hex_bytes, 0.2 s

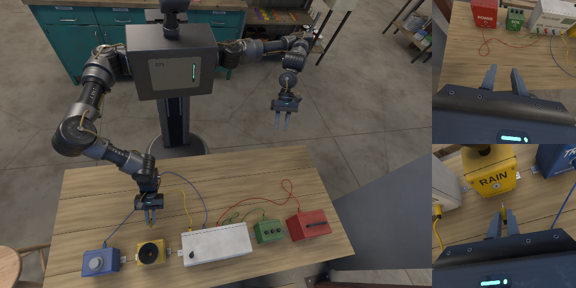R -161 960 192, 5 76 -65, -100 -1 -9, 12. L 392 749 579, 0 71 -71, -100 0 1, 31. Camera 1020, 10 85 52, 99 -12 0

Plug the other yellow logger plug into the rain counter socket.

8597F588887F7FE788FFF800800800800800800B78
